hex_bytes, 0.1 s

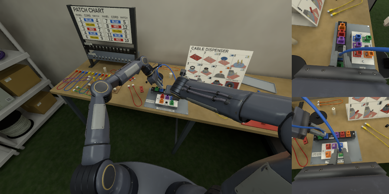R 170 450 450, 15 76 63, 97 -1 -23, 16. L 113 521 595, 63 77 -14, -22 1 -97, 16. Base. Camera 594, 0 73 68, 100 0 0

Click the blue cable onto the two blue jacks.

802802807800800800FEF80E8027CB7F7808813B82800800800
